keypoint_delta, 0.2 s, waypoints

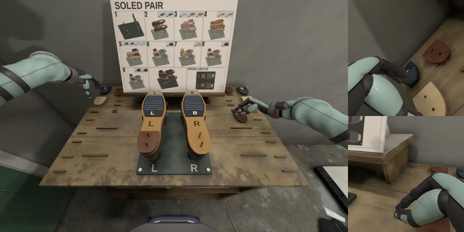R 264 370 333, -73 68 -1, 0 2 100, 0, tips 12 33 104, 15 42 105, 5 37 57. L -385 355 452, 0 100 0, -1 0 -100, 68, tips 12 2 104, 18 -79 105, 3 -80 105. Base. Head 0 33. Camera 420, 0 76 64, 100 0 0

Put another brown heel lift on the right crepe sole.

R496486501525524500525524500t501503499i500497499m500500500 L500500500500500495500500504t500501500i500499500m500500500 E499499
